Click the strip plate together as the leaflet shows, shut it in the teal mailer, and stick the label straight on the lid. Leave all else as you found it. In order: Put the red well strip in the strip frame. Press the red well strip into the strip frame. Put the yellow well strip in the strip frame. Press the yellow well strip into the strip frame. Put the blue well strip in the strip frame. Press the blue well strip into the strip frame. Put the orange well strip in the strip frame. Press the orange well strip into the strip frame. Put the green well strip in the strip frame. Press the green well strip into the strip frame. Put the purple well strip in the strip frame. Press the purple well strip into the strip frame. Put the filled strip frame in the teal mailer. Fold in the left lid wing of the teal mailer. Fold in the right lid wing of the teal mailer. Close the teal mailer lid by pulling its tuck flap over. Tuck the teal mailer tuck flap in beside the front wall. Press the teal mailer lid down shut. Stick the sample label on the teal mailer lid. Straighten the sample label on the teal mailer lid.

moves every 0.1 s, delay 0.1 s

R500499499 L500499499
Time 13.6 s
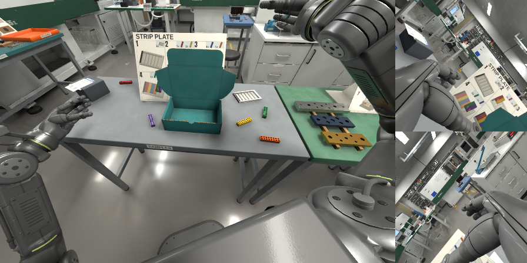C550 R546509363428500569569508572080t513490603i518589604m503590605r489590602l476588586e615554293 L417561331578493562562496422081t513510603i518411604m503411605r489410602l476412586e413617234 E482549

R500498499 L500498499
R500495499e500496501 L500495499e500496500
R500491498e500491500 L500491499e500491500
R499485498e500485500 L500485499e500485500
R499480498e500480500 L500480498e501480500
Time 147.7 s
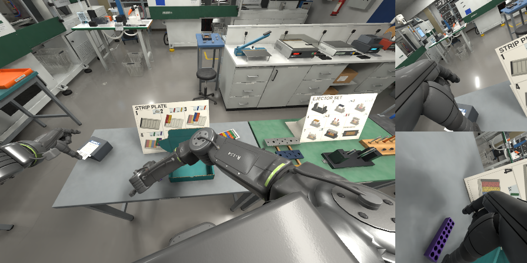C550 R444669323527595517445501584059t513490603i513586605m506536562r492534555l482533550e510587309 L400591316511593535538529412059t513510603i513414605m505464562r491466556l482467550e374547211 E481550

R507518503e507520489
Re504512493
hold
hold
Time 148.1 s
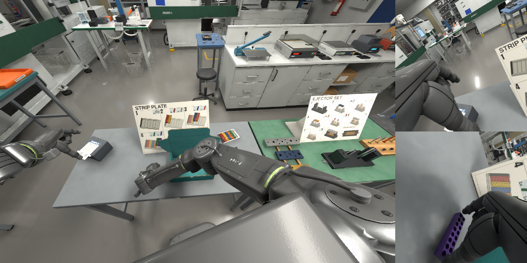C550 R446675324527595518445500584059t513490603i513586605m506536562r492534555l482533550e512594306 L400591316511593535538529412059t513510603i513414605m505464562r491466556l482467550e374547211 E481550

R501500499
hold
Rt500501500i499499500
Rt500504501i499495500
Rt500505501i500495500
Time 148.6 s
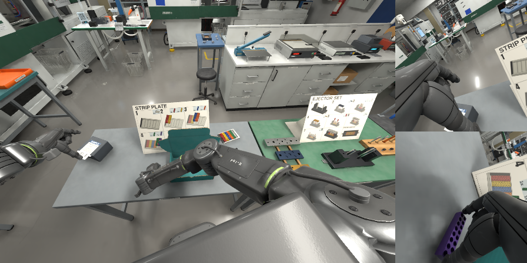C550 R446676324527595518445500583058t513490603i513585605m506536562r492534555l482533550e512595305 L400591316511593535538529412059t513510603i513414605m505464562r491466556l482467550e374547211 E481550

Rt500508501i500499500
Ri500502499
Rt500505501
Rt500510502i500495501m500500498r500500498l501500498
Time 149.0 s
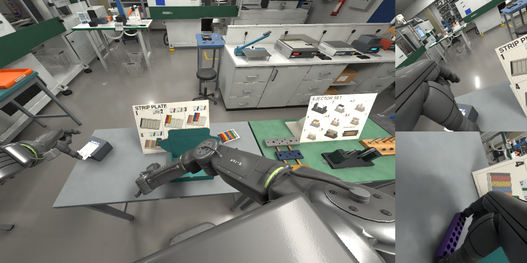C550 R446676324527595518445500583050t513495604i513579607m506536562r492534555l482533550e512595305 L400591316511593535538529412059t513510603i513414605m505464562r491466556l482467550e374547211 E481550

Rt500515502i500488501m500500497
Rr500500498
Rt501514501i501487501m500500497r500500498l501500498
Rt501514501m500500497r500500498
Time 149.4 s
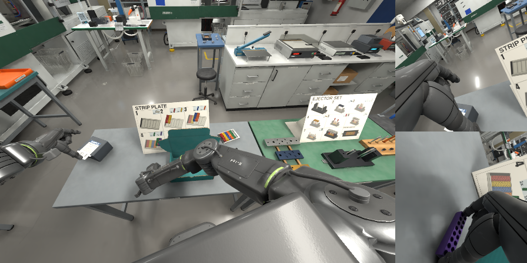C550 R446676324527595518445500583047t512497605i512578607m506536559r492534553l483533548e512595305 L400591316511593535538529412059t513510603i513414605m505464562r491466556l482467550e374547211 E481550

Rr500500498l500500498
Rm500500497r500500498l500500498
R502492499
R502482499i500487501m500500497r500500498l500500498e509500507
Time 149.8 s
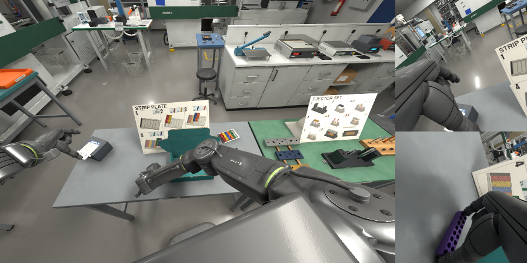C550 R446676324527595518445500583046t513498605i513578607m506536556r492534551l483533546e512595305 L400591316511593535538529412059t513510603i513414605m505464562r491466556l482467550e374547211 E481550

R506466501500500502500e521500514
R512451505500501504500e532496522
R517438508500502507500m500501499r500501498l500501499e532474536
R522430510500503508500e525447545
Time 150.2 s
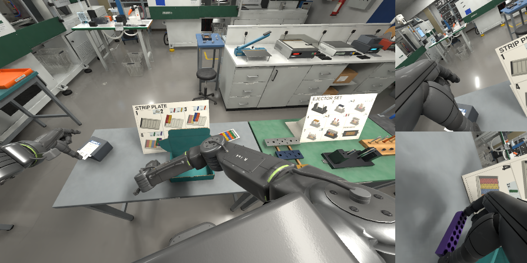C550 R447666324525595518445499584046t513498605i512578607m506536553r492534549l482533544e517594309 L400591316511593535538529412059t513510603i513414605m505464562r491466556l482467550e374547211 E481550

R524427511500503509500e519427547
R527427510499503508500e519419542
R528427510499504508500m500501500r499501499l500501499e522420534
R528426509499504508500e525423526
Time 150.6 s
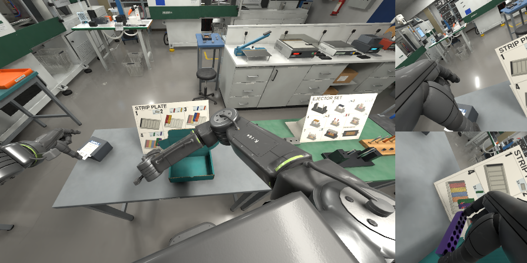C551 R453644328515597518447493585047t513498605i512578607m506537553r492535547l482534543e525577322 L400591316511593535538529412059t513510603i513414605m505464562r491466556l482467550e374547210 E481550

R527425509499504508500e526421519
R527425509499503508500e526416511
R527426510499503509500e526412503
R528427510499504509500e529410495
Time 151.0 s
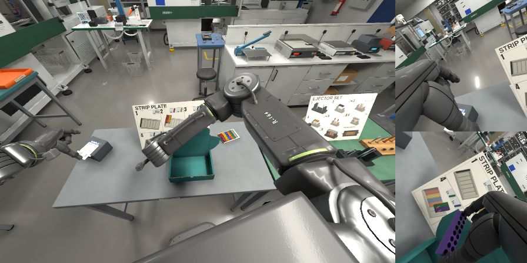C551 R460622331506598517451488586047t513498605i512578607m506538553r491536547l482535543e533553330 L400591316511593535538529412059t513510603i513414605m505464562r491466556l482467550e374547210 E481550

R531432511499504509500e533416488
R535438512499504509500e545434487
R541447515500504509500e556454488
R547456518500504509500e567477490
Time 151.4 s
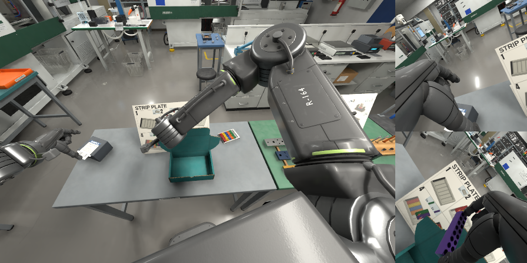C550 R469602335497599516456484588047t513498605i512578607m506538553r491536547l482535543e543528328 L400591316511593535538529412059t513510603i513414605m505464562r491466556l482467550e374547210 E481550

R554468522500504509500e577495490
R560478525500504509500e582506486
R565487528500504509500e585515480
R569494528501504509500e589528474
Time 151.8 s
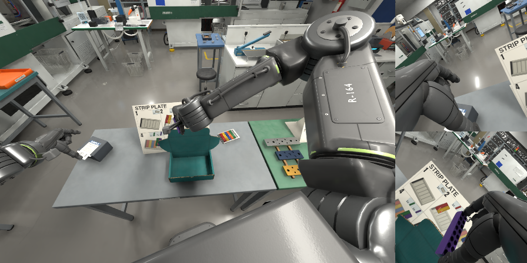C551 R484592342488598517461480590047t513498605i512578607m506538553r491536547l482535543e565523325 L399591316511593535538529412059t513510603i513414605m505464562r491466556l482467550e373547210 E481550

R571497529501505509500e587537467
R573500529501505509500e586544458
R573500530501505509500e577544451
R573501530501505509500
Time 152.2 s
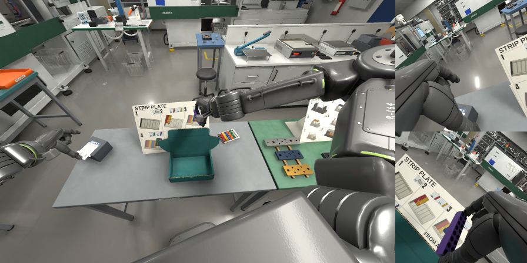C550 R505591351479596518467476591047t513498605i512578607m506538553r491536547l482535543e592532316 L399591316511593535538529412059t513510603i513414605m505464562r491466556l482467550e373547210 E481550

R567500528502504508500t499513501r500501500
R558500523502504507500
R542500516501503505500
hold
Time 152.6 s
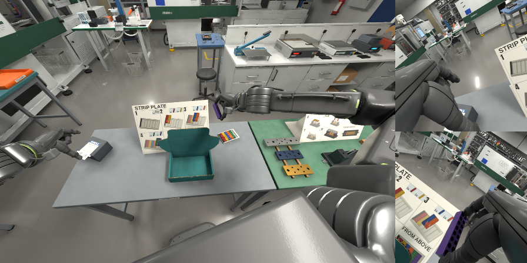C550 R524591360472594520473472592047t512498605i512578607m506538553r491536547l482535543e610544300 L399591316511593535538529412059t513510603i513414605m505464562r491466556l482467550e373547210 E481550

hold
hold
hold
R501499499
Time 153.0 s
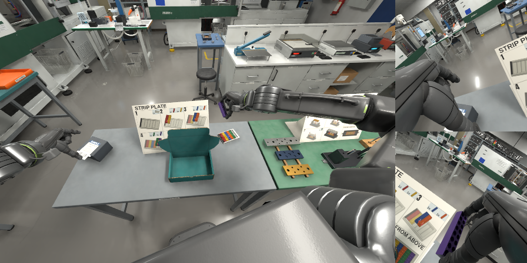C550 R529591362470593521475472593047t512498605i512578607m506538553r491536547l482535543e614546295 L399591316511593535538529412059t513510603i513414605m505464562r491466556l482467550e373547211 E481550

hold
hold
B498494500
Rt502513501i501486501 B494482500
B491469501
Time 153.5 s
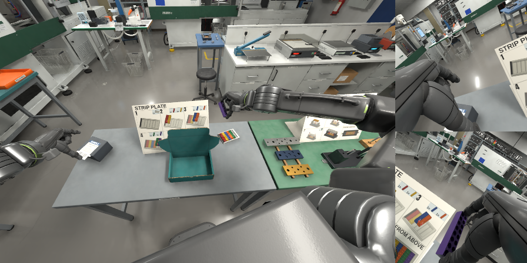C550 R529591362471593521475472593047t512498605i512578607m506538553r491536547l482535543e615546295 L399591316511593535538529412059t513510603i513414605m505464562r491466556l482467550e374547211 E481550

B489464501
B491470501
B495484500
hold
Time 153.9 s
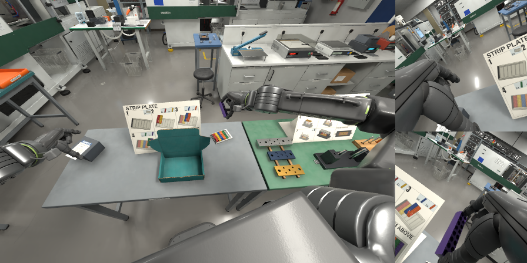C551 R529591362470593521475472593048t513497605i513577607m506538553r491536547l482535543e613547295 L399590316510593535537529412059t513510603i513414605m505464562r491466556l482467550e371547211 E481550

hold
hold
hold
hold
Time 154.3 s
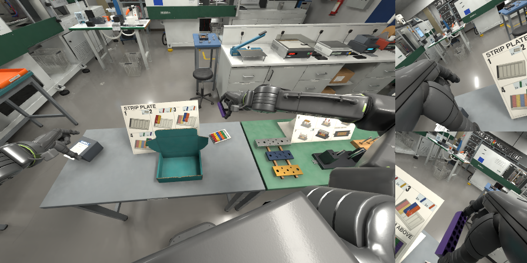C550 R528591362471593521475472593048t513497605i513577607m506538553r491536547l482535543e615546296 L399592316511593535538528412059t513510603i513414605m505464562r491466556l482467550e375547210 E481550

hold
hold
hold
hold
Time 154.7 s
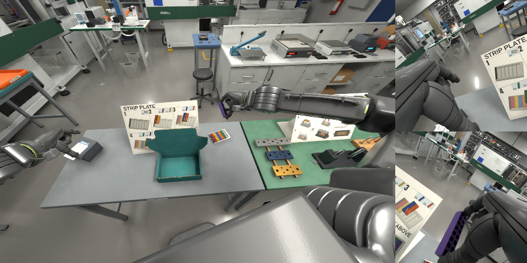C550 R528591362470593521475472593048t513497605i513577607m506538553r491536547l482535543e613546295 L399590316510593535538529412059t513510603i513414605m505464562r491466556l482467550e372547211 E481550

hold
hold
hold
hold
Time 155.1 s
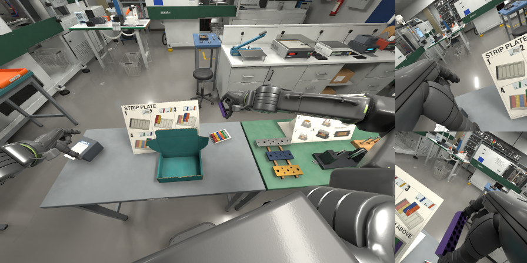C550 R529591362471593521475472593048t513497605i513577607m506538553r491536547l482535543e615546295 L399591316511593535538529412059t513510603i513414605m505464562r491466556l482467550e374547211 E481550

R504511505500499497500
R506524511499499494500
R510540519499498490500
R513552525498498487500
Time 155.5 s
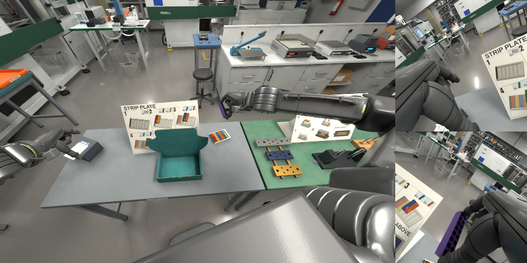C550 R529593363472594520474472592048t513497605i513577607m506538553r491536547l482535543e613546296 L399591316511593535538529412059t513510603i513414605m505464562r491466556l482467550e373547211 E481550

R516560529498498485500
R517564530498498484500e478511529
R517565529498498484500e476515530
R517566528498498484500
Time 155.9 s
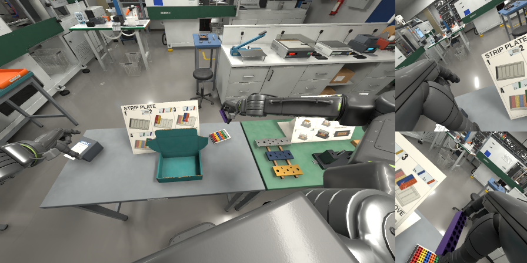C550 R534610371485597517468479592048t513497605i513577607m506538553r491536547l482535543e608547304 L399591316511593535538529412059t513510603i513414605m505464562r491466556l482467550e373547211 E481550

R516566528498498484500
R515567528499499484500
R515567527499499483500
R514568526499499483500
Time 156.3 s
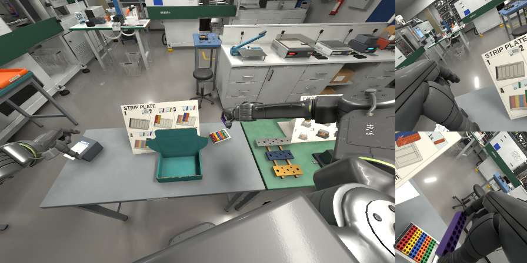C550 R539630380502599515463487592048t513497605i513577607m506538553r491536547l482535543e599552312 L399590316511593535538529412059t513510603i513414605m505464562r491466556l482467550e373547210 E481550

R514568526499499483500t499513501
R514567525499499484500
R512560523500500486500
R510550518500500488500
